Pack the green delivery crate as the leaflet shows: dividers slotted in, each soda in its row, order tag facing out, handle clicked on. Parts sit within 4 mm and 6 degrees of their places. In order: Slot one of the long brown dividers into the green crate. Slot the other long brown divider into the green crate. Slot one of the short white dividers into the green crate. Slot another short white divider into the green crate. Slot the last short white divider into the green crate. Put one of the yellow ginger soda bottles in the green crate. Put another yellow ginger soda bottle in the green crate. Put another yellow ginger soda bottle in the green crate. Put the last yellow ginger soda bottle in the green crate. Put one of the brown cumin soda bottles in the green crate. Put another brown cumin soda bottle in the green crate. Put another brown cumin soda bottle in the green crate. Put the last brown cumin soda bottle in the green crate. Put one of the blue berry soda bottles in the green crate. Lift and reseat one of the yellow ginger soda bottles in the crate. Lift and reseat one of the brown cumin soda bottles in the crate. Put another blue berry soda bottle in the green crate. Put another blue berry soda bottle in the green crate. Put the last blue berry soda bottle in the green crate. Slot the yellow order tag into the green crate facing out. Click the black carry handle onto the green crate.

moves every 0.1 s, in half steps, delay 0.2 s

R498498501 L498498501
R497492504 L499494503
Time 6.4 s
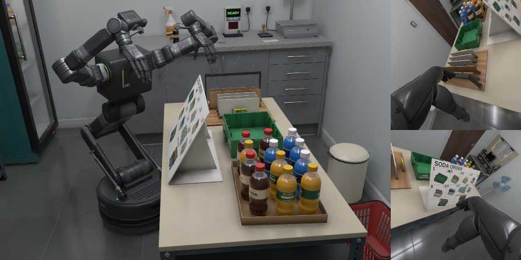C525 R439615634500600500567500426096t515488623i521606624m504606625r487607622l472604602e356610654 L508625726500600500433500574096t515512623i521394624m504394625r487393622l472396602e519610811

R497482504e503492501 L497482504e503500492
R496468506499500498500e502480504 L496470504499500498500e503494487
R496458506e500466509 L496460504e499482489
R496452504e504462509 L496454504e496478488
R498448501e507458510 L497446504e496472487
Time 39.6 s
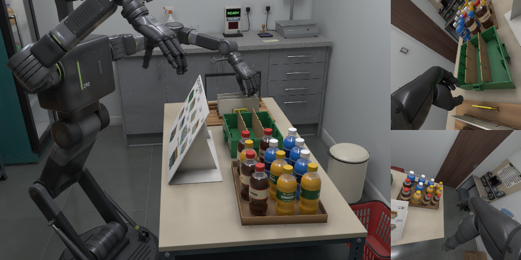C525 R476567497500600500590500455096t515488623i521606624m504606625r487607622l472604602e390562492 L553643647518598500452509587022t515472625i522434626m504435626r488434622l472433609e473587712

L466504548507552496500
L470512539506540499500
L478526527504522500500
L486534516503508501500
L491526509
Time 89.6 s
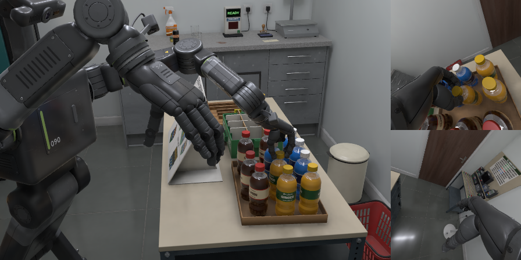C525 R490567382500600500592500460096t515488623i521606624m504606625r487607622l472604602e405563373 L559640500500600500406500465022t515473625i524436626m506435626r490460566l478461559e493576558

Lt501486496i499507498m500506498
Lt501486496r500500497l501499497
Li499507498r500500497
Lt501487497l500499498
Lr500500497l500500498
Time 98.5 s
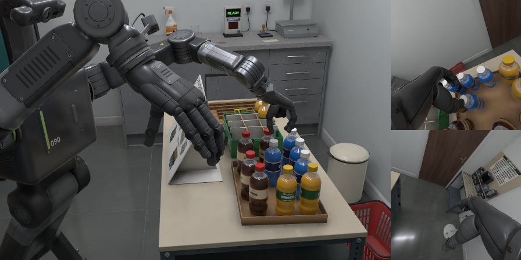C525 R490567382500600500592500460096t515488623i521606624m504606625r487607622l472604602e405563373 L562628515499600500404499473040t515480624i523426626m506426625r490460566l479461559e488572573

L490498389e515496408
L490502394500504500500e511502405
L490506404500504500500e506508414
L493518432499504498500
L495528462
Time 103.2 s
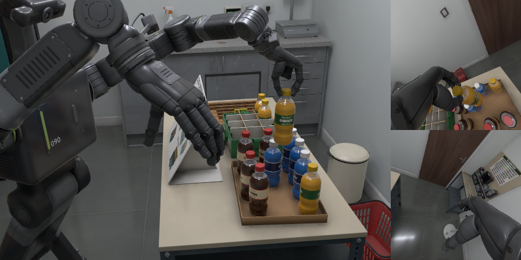C525 R490567382500600500592500460096t515488623i521606624m504606625r487607622l472604602e405563373 L562591506500600499403500476020t515472624i524436626m506437625r490458556l478459551e486557560

L507496608e481516565
L507496608e479516562
L507496608501498502500e478518555
L506494606e477518552
L506496606500496500500e477518547
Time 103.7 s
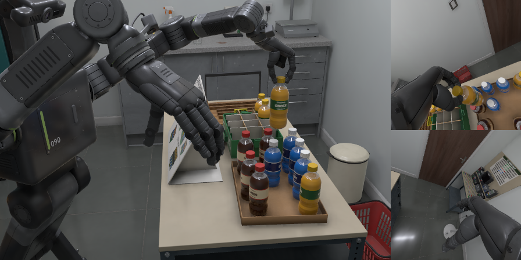C525 R490567382500600500592500460096t515488623i521606624m504606625r487607622l472604602e405563373 L564591535500600499403500474020t515472624i524436626m506437625r490458556l478459551e481561580

L506500606e476520546
L507508604502498499500e479520539
L507520599502498499500e480524537
L506534598e480530537
L505542596500496500500e483532533
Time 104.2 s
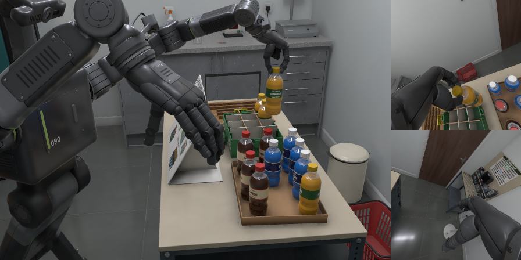C525 R490567382500600500592500460096t515488623i521606624m504606625r487607622l472604602e405563373 L566592564500600500404500472020t515472624i524436626m506437625r490458556l478459551e475566592

L505546591e485530528
L503550583e481526525
L503550568
L500544545
L497538521
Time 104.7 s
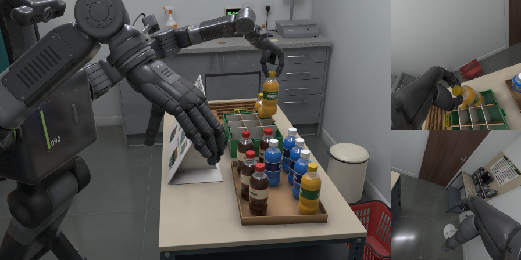C525 R491567382500600500592500460096t515488623i521606624m504606625r487607622l472604602e405563373 L568605589500600500405500470020t515472624i524436626m506437625r490458556l478459551e470574601

L498520505
L498504501
L496496497
hold
hold
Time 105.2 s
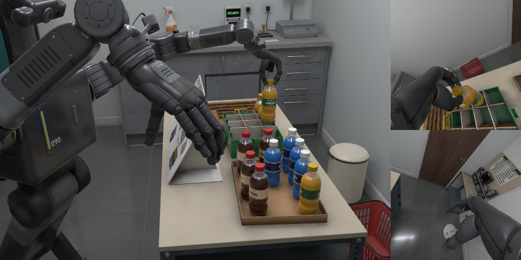C525 R491567382500600500592500460096t515488623i521606624m504606625r487607622l472604602e405563373 L569614596500600500405500470020t515472624i524436626m506437625r490458556l478459551e468578603

L497500499501498497500
L497510499
L496526500501500497500
L497540499
L497554499
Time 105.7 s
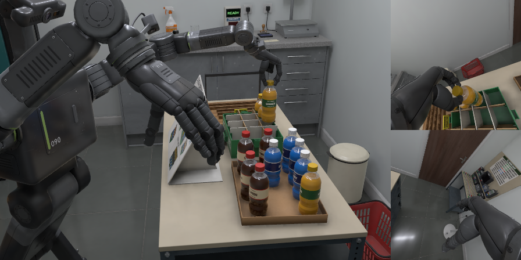C525 R490567382500600500592500460096t515488623i521606624m504606625r487607622l472604602e405563373 L569615596501600500405501469020t515472624i524436626m506437625r490458556l478459551e468578604

L496564497t503486497i498509497m500504499r500499500
L495564498
L497558499
L497546499
L497532499e504504498
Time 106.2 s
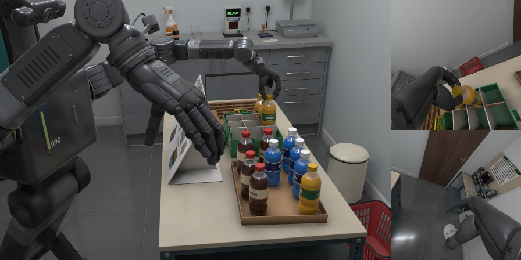C525 R491567382500600500592500460096t515488623i521606624m504606625r487607622l472604602e405563373 L569631596501600500405502470020t516472624i524436626m506437625r490457556l478459551e467583605

L495518498e502498499
L495508498
L497500499
Lt501486496i498510497
hold
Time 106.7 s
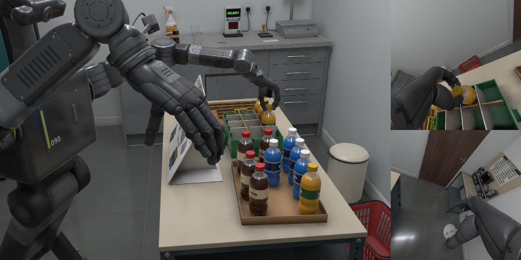C525 R491567382500600500592500460096t515488623i521606624m504606625r487607622l472604602e405563373 L569640595502600500405502470020t516472624i524436626m506437625r490457556l478459551e467584605

hold
L497500499t500493498i499505498m500502499
Lt501500500i501500500m500501500
L496498500t500501500i500499500m500499500
L496492500t500502500i500499500m500498500
L497468499t500502500i499498500m500497500
L498442492t500502500i500497500m500497500
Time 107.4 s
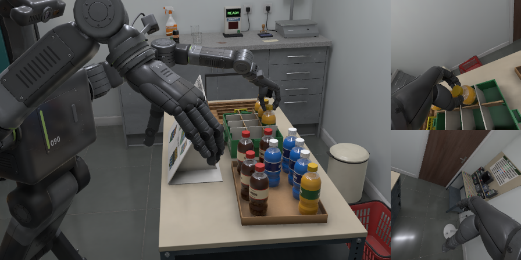C525 R490567382500600500592500460096t515488623i521606624m504606625r487607622l472604602e405563373 L569640596502600500405502470023t517473624i525435626m506436625r490457556l478459551e467585605

L499436467500504500500t499507500i500492500m500492500r500502504l500501503
L500444437500510500500m500492500r500501503
L504466409502512499500r500502507l501502506
L505488393502514499500m500498500r500500504l501501503e528484471
L504500386501516502500r500500504e531484464
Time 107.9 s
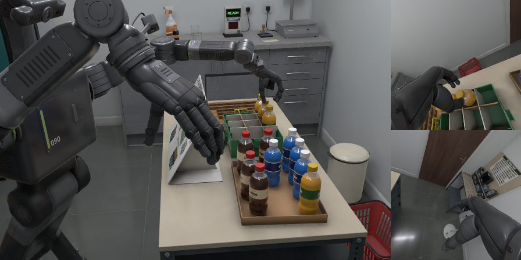C525 R490567382500600500592500460096t515488623i521606624m504606625r487607622l472604602e405563373 L569629589502600500404502473037t516479624i524427626m506427625r490458559l478459553e468582604

L505498388499516503500r500500502l500500502e533484459
L504498386498516501500r500500502e537484453
L504496386500516500500r500500502
L502496387500516500500l501500502
L504498386500516500500r500501501
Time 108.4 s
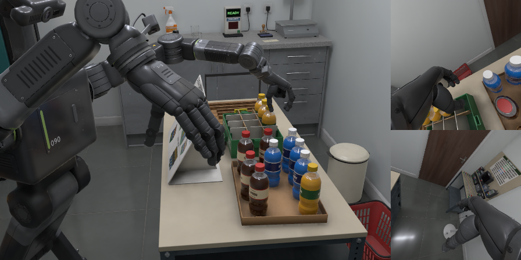C525 R491568382500600500592500460096t515488623i521606624m504606625r487607622l472604602e405563373 L572628560501600500401501486041t515481624i524425626m506425625r490459564l478461558e477578594

L507498387500516500500
L506498386500516500500
L504496386500514500500e531488427
L504498386500516500500
L505496388499516498500
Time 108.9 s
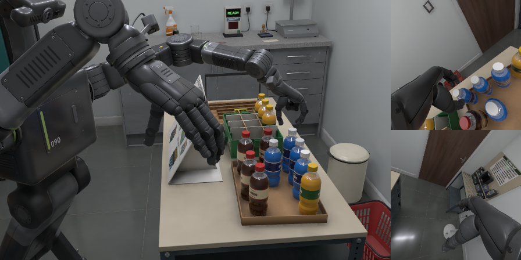C525 R491567382500600500592500460096t515488623i521606624m504606625r487607622l472604602e405563373 L574628530501600501400500501041t515481624i524425626m506425625r490460566l479461560e486576579

L503500389498516501500
L505498388498516501500
L504498391500514500500
L505500402499514498500e509510411
L503506416499514498500e505512420
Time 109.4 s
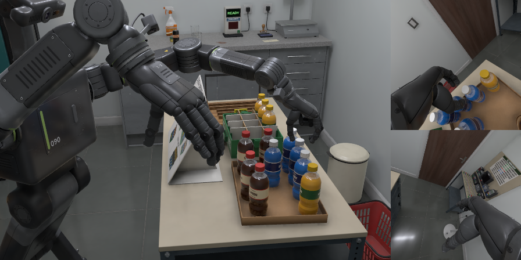C525 R490567382500600500592500460096t515488623i521606624m504606625r487607622l472604602e405563373 L576628500499600500401499516041t515481624i524425626m506425625r490460566l479461560e493576557

L501518444e502516441
L499528467500504500500
L499520489
L497508499499500498500
hold
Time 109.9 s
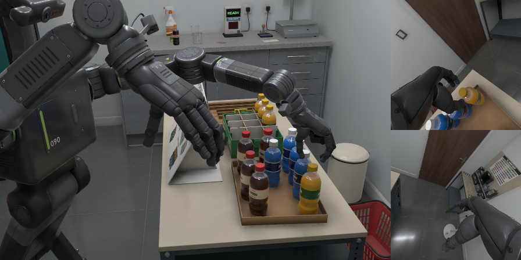C525 R490567381500600500592500460096t515488623i521606624m504606625r487607622l472604602e405563373 L577632480499600501403499525041t515481624i524425626m506425625r490460566l479461560e494580539

hold
L498496501
hold
L496510502t500494500i500507500m500506500
L496534506t500489500i500513500m500512500
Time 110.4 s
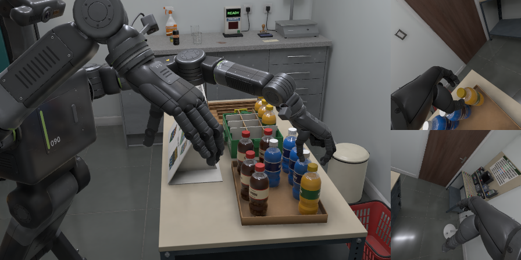C525 R490567382500600500592500460096t515488623i521606624m504606625r487607622l472604602e405563373 L577633480500600500403500525041t515481624i524425626m506425625r490460566l479461560e494580539

L497542508498500501500t500488500i500507500m500512500
L498528505t500496500i499507499m500506500
L499508503t500499499m500501499
Lt500493498i499507498m500503498r500500499l500500499
Lt501486496i499507498m500505497r500500497l500500497
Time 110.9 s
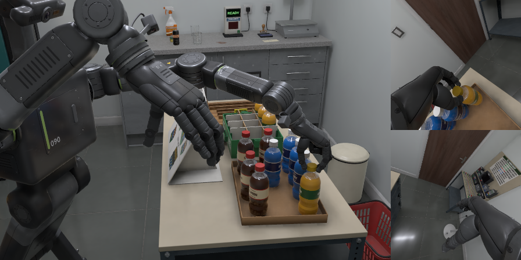C525 R490567382500600500592500460096t515488623i521606624m504606625r487607622l472604602e405563373 L578640481500600500403500525022t515473625i524435626m506435626r490460566l479461560e495584540

L496500502t501490498i499505499m500504499l501500497
Lr500500497
Lt501490498i499506499m500504499r500500497l501499498
Lt501489497i499507498m499505498l500500498
Lt501487496i499508497m499506497r500500497l500500498
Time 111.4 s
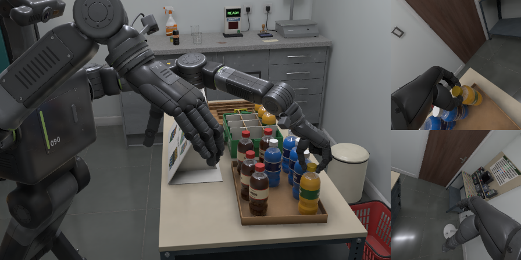C525 R490567381500600500592500460096t515488623i521606624m504606625r487607622l472604602e405563373 L577640480500600500403500525021t515472624i524436626m507436625r490460563l479461557e495584540

Ll500500498
L496488502t501489497i499506498m500504498r500499497l500499498
L497466504t501491498i499505499m500503499l500499498
L497432504t501490498r500499498l500499498
L497400504t501489497i499507498m500505498r500499498e494452492
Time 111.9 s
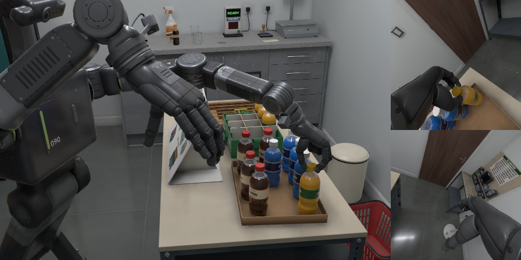C525 R490568381500600500592500460096t515488623i521606624m504606625r487607622l472604602e405563373 L577639481499600500403500525021t515472624i524437625m506436625r490459558l479460553e495584540

L493382504t501487497i499508498l500499499
L485380505502500499500m500506498r499499499
L475386508t501486496i498509498m500507498r499498499
L466388512
L465396529r500499500
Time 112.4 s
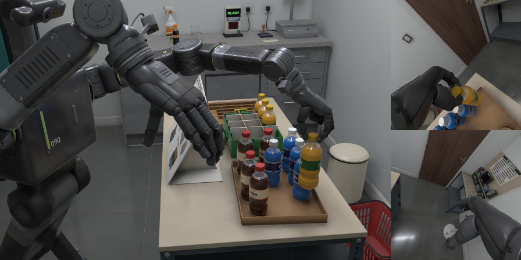C525 R490567381500600500592500460096t515488623i521606624m504606625r487607622l472604602e405563373 L576613482500600500403500525020t515472624i524437626m506436625r490458556l478458551e493573540

L467408550e483454546
L475434575e485466563
L486464598500498500500e487486578
L497486611e487502582
L502496615499498503500e486510579
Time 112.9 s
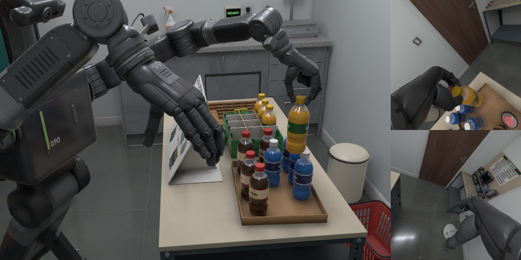C525 R490567381500600500592500460096t515488623i521606624m504606625r487607622l472604602e405563373 L568591494501600501403500524020t515472624i524437626m506436625r490457556l478458551e489560552

L502498615499496503500e484512575
L500496612e481512570
L499494610502498499500e478514564
L500496612e477518561
L500496612500498500500e478516554
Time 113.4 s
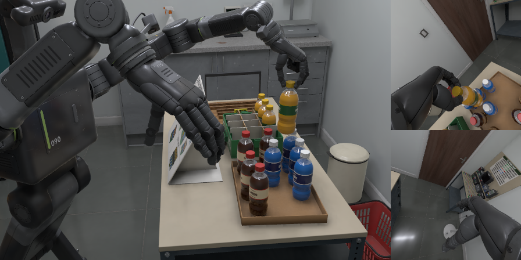C525 R491567382500600500592500460096t515488623i521606624m504606625r487607622l472604602e405563373 L569591524500600500402500522020t515472624i524437626m506436625r490457556l478458551e484562574

L500494612e476516550
L501498609500496500500e478514542
L501506609
L499524606
L498544595500498500500
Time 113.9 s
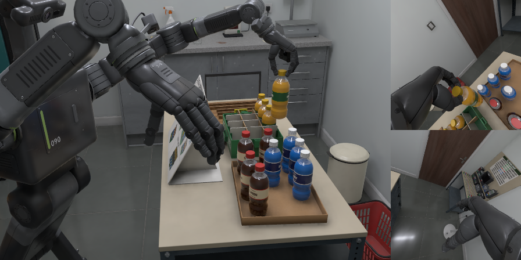C525 R490567382500600500592500460096t515488623i521606624m504606625r487607622l472604602e405563373 L569592554500600500402500519020t515472624i524437626m506436625r490457556l478458551e478567588

L500560580
L500568567502498499500
L497566548
L495556527
L496534509
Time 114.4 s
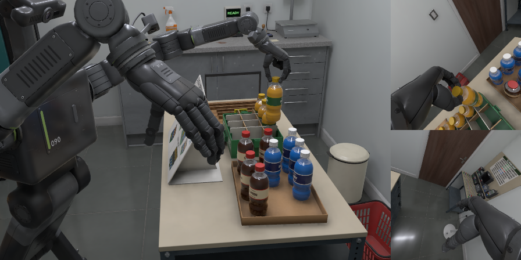C525 R491567382500600500592500460096t515488623i521606624m504606625r487607622l472604602e405563373 L570607577500600500402500518020t515472624i524437626m506436625r490457556l478458551e472576598

L496512500500500500500e496496502
Le497492499
hold
hold
hold
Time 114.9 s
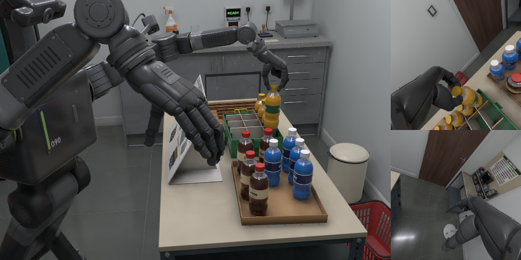C525 R490567382500600500592500460096t515488623i521606624m504606625r487607622l472604602e405563373 L569614579500600500402500518020t515472624i524437626m506436625r490457556l478458551e470578601

hold
L496494497
L496494496
hold
hold
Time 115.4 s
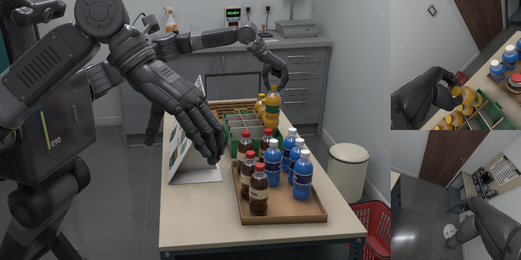C525 R491567382500600500592500460096t515488623i521606624m504606625r487607622l472604602e405563373 L569614579500600500402500518020t515472624i524437626m506436625r490457556l478458551e470578601

hold
L498498501498500496500
L498506501496500496500
L498524501
L497540499
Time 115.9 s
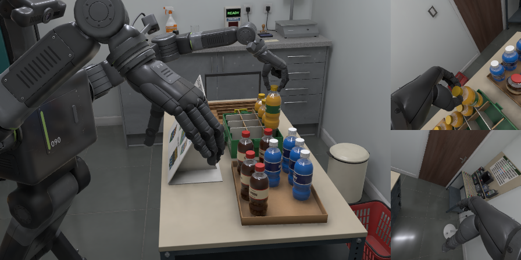C525 R491567382500600500592500460096t515488623i521606624m504606625r487607622l472604602e405563373 L570614579501600500402501518020t515472624i524437626m506436625r490457556l478458551e470578601

L497556499
L496564497
L496564497
L496558500
L496546500
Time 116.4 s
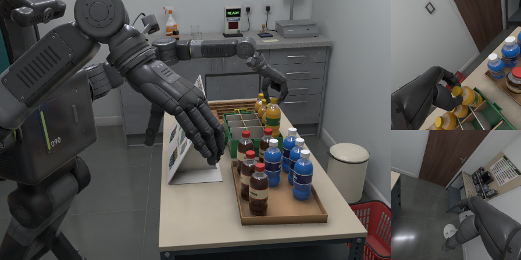C525 R491567382500600500592500460096t515488623i521606624m504606625r487607622l472604602e405563373 L570629579502600499402502518020t515472624i524437626m506436625r490457556l478458551e469583603

L496534500
L497520499
L497508499
L496500497
hold
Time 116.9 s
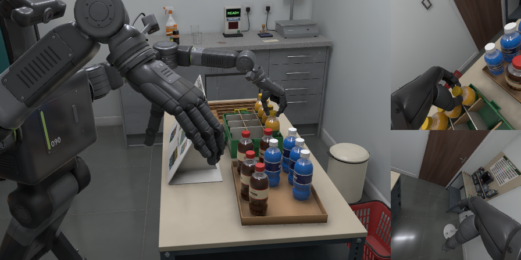C525 R491567382500600500592500460096t515488623i521606624m504606625r487607622l472604602e405563373 L570640579502600498402502518020t515472624i524437626m506436625r490457556l478458551e469586603

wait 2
L497498499t501493499i499505499m500503499
L497500499t500501500i500501500m500501500
L497498499i500499500m500499500
L496492500t500501500i500498500m500498500
L496472500t500501500i500497500m500497500
L496450496t500502500i500497500m500497500
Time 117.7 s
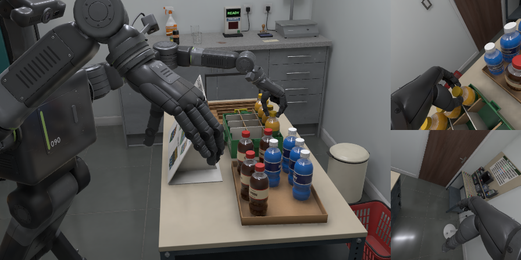C525 R490567382500600500592500460096t515488623i521606624m504606625r487607622l472604602e405563373 L570640579502600498402502518023t515474624i524436626m506435626r490457556l478458551e469586603

L488438472t500508500i500490499m500492500r500502503l500501503e497476499
L479440444t500506500r500501503e499474498
L472462420503498501500i500494499r500502506l501502506e504486496
L468488409i500499500r500500504l501501503e507494492
L467500402501498502500r500500502l500500503e510492488
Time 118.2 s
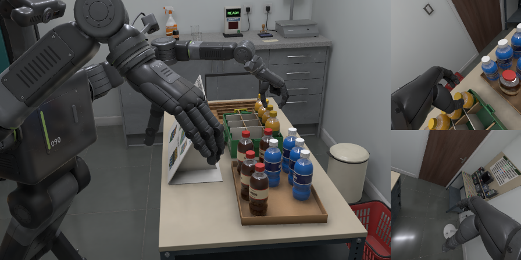C525 R490567382500600500592500460096t515488623i521606624m504606625r487607622l472604602e405563373 L567628572502600499402502518039t515480624i524426625m506427626r490458559l478459554e469583604

L466502405501498502500r500500502l500500502e514492484
L466502410e517490480
L471508423501500502500r500500502e520488477
L478520446501500502500r500500502l501500501e514500484
L487526469e509506491
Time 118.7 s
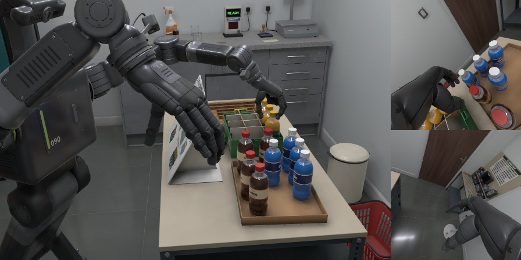C525 R491568382500600500592500460096t515488623i521606624m504606625r487607622l472604602e405563373 L559629547501600500401501516040t515481624i524425626m506426626r490459564l478460558e472580600

L494520487r500501501e504504496
Lr500501501
hold
hold
L496520502t500497500i500504500m500504500
L496542502t500491500i500509500m500509500
